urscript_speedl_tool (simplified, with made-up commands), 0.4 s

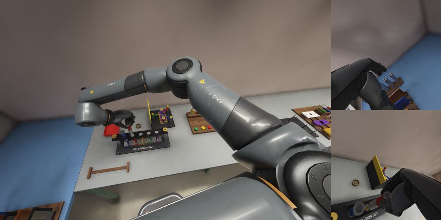R -199 487 338, 9 100 0, 59 -5 81, 11, tips 17 32 123, 25 59 125, 6 61 124, -14 43 57. L -663 364 25, -1 100 0, 100 1 7, 96, tips 17 13 122, 29 -106 123, 6 -107 125, -18 -107 121. Base. Head -17 48. Camera 721, 0 74 67, 100 0 0

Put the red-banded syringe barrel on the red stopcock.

right: speedl(in_tool([0.003, 0.000, 0.015, -0.02, 0.01, 0.00]), a=5)
right: rq_move(255)
right: set_thumb([0.000, 0.000, 0.000])
right: set_index([0.000, 0.000, 0.000])
right: set_middle([0.000, 0.000, 0.000])
right: set_ring([0.000, 0.000, 0.000])
left: speedl(in_tool([0.000, 0.000, 0.000, 0.00, 0.00, 0.00]), a=5)
left: rq_move(0)
left: set_thumb([0.000, 0.000, 0.000])
left: set_index([0.000, 0.000, 0.000])
left: set_middle([0.000, 0.000, 0.000])
left: set_ring([0.000, 0.000, 0.000])
set_base([0.000, 0.000, 0.000])
set_head([0.00, 0.00])
